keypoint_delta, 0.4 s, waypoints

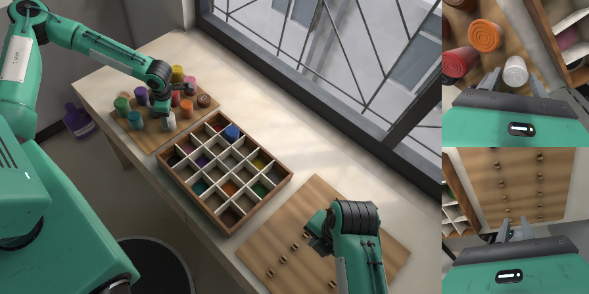R 258 746 180, 0 100 0, 69 0 -72, 25. L -177 862 670, 0 100 0, -4 0 -100, 64. Base. Camera 935, 2 85 53, 100 -2 0

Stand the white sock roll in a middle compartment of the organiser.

R500500500 L500501500502499540500500460 B500500500
